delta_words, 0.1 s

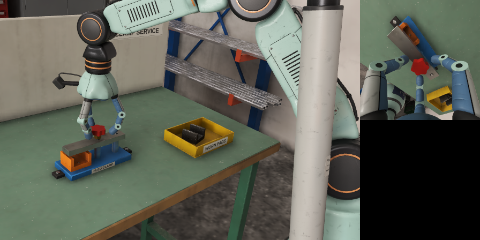R -159 438 860, 1 100 0, 40 0 92, 54, tips 0 -35 146, 30 18 146, -31 17 147. Base. Camera 536, 4 42 91, 99 -11 0

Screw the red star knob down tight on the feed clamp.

R right 0 ccw 27 open 1t500499500i501501500m500500500
